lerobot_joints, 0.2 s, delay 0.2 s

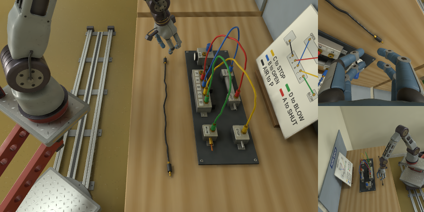R joints 25 25 117 11 21 -109, 777 -217 118, 29 -6 -95, 27 96 2, 30, tips 19 -23 147, 18 23 146, -18 23 147, -18 -23 147. Torso joints 432. Base. Camera 18 -694 828, 51 36 -78, 58 -82 0
{"j1.pos": 25.0, "j2.pos": 24.8, "j3.pos": 117.4, "j4.pos": 10.9, "j5.pos": 21.2, "j6.pos": -108.7, "grip.pos": 24, "thumb_x.pos": 18.8, "thumb_y.pos": -23.2, "thumb_z.pos": 147.1, "index_x.pos": 18.4, "index_y.pos": 22.7, "index_z.pos": 146.3, "middle_x.pos": -18.4, "middle_y.pos": 22.7, "middle_z.pos": 147.1, "ring_x.pos": -18.4, "ring_y.pos": -22.6, "ring_z.pos": 146.8, "t1.pos": 432.4, "forward.pos": 0.0, "left.pos": 0.0, "turn_left.pos": 0.0}

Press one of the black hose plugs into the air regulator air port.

{"j1.pos": 23.0, "j2.pos": 30.3, "j3.pos": 110.6, "j4.pos": 2.4, "j5.pos": 33.5, "j6.pos": -136.1, "grip.pos": 24, "thumb_x.pos": 18.8, "thumb_y.pos": -23.4, "thumb_z.pos": 147.6, "index_x.pos": 18.4, "index_y.pos": 22.8, "index_z.pos": 146.3, "middle_x.pos": -18.4, "middle_y.pos": 23.6, "middle_z.pos": 147.4, "ring_x.pos": -18.4, "ring_y.pos": -22.5, "ring_z.pos": 146.8, "t1.pos": 432.4, "forward.pos": 0.0, "left.pos": 0.0, "turn_left.pos": 0.0}
